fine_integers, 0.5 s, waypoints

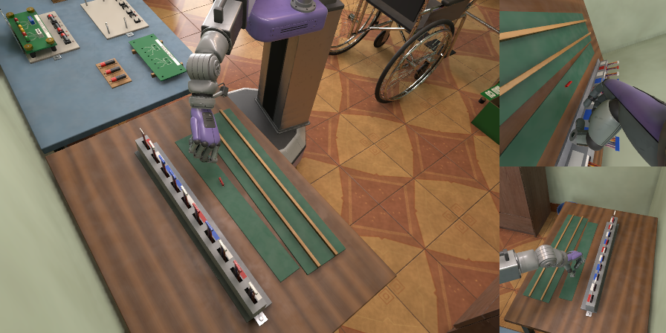R 492 564 861, 47 3 -88, -11 99 -3, 10, tips 17 27 104, 18 69 106, 6 36 86, -9 31 78, -18 32 70. Base. Camera 649 1097 1593, -30 -50 -81, -90 43 7
49167,56429,86098,-1583,26503,-29,1037,1738,2690,10415,1763,6869,10557,650,3585,8630,-882,3133,7819,-1849,3213,6995,0,0,0

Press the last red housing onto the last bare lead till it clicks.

45264,62662,83085,335,30775,473,1041,1734,2686,10416,1745,6889,10574,647,3594,8647,-839,3108,7814,-1823,3224,7032,2,-11,0
